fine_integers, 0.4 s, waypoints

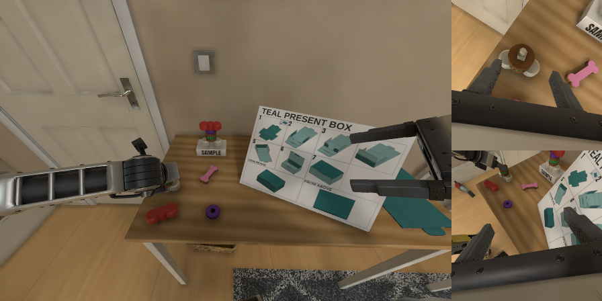R 267 -289 302, 59 58 -56, 76 -64 13, 110. L 478 114 107, 64 8 -76, 13 -99 0, 75. Base. Camera 123 -17 484, 75 -16 -64, -20 -98 0
26691,-28948,30155,-22709,-11508,-12959,11000,47760,11370,10672,-29032,-1854,-10634,7542,0,0,0

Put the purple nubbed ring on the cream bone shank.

26690,-28950,30156,-22712,-11506,-12959,11000,42528,4148,9541,-30198,5058,-10755,7542,13,-2,-2
